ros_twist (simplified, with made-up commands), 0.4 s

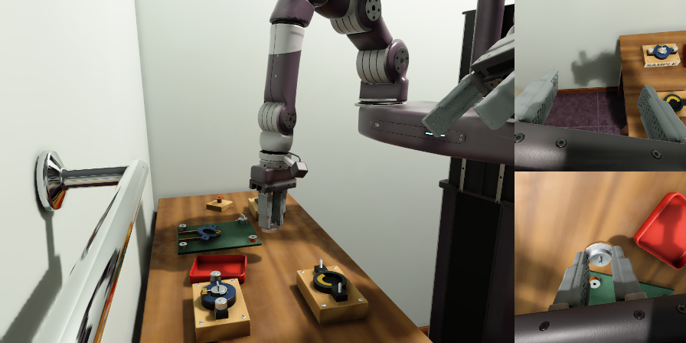R 421 -106 90, 8 1 -100, 95 30 8, 28. L 390 310 350, 76 -13 -63, -34 -91 -22, 94. Base. Camera 764 601 401, -39 -89 -25, -91 41 -2

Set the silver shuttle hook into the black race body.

right_twist: {linear: {x: -0.031, y: 0.275, z: 0.024}, angular: {x: -0.09, y: 0.04, z: 1.63}}
right_gripper: {position: 0.020}
left_twist: {linear: {x: 0.000, y: 0.000, z: 0.000}, angular: {x: 0.00, y: 0.00, z: 0.00}}
left_gripper: {position: 0.094}
cmd_vel: {linear: {x: 0.000, y: 0.000}, angular: {z: 0.000}}
